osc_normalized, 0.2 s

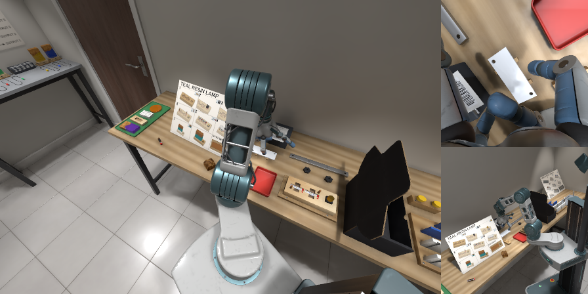R 320 -408 83, -17 -13 -98, 80 56 -21, 82, tips 0 -124 138, 41 0 157, 0 -23 98, -41 0 157. Base. Camera 3 114 699, 53 -41 -74, -61 -79 0

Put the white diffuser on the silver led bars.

[0.056, -0.063, -0.093, 0.008, 0.023, 0.098, -0.02, 0.000, 0.000, 0.000, 0.000, 0.000, 0.000, 0.000, 0.000, 0.000, 0.000, 0.000, 0.000, 0.000, 0.000, 0.000]
